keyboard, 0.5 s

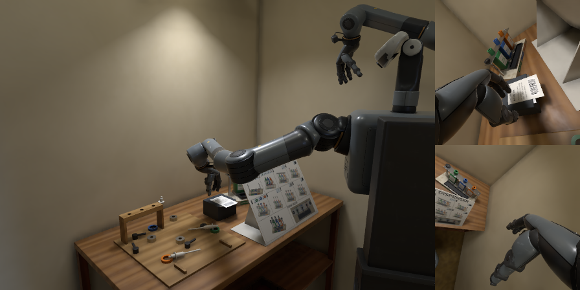R 540 12 1251, 36 92 -18, -11 23 97, 96, tips 17 -13 122, 29 106 123, 6 107 125, -18 107 121. L -25 511 1294, 0 100 0, -48 0 -88, 43, tips 17 -17 123, 26 -76 125, 6 -76 124, -13 -40 66. Base. Camera 653, 0 23 97, 100 1 0

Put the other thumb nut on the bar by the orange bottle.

L> a24 f33 s60 e21
